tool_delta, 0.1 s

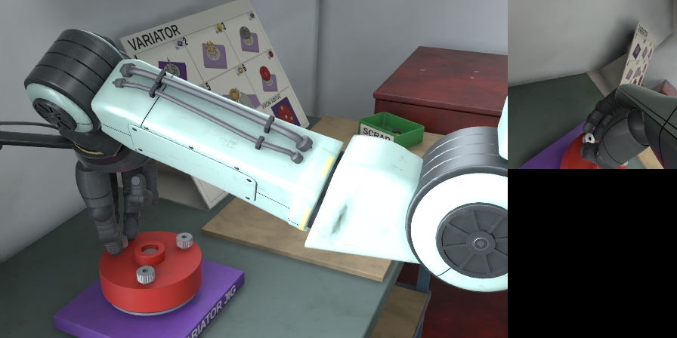R -167 383 618, 0 100 0, 3 0 100, 14, tips 19 39 148, 31 72 149, 8 72 150, -14 51 67. Camera 1278, 0 43 90, 100 0 0

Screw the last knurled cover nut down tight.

R499500499500500463503t500499500i500502500m500501500r500500500
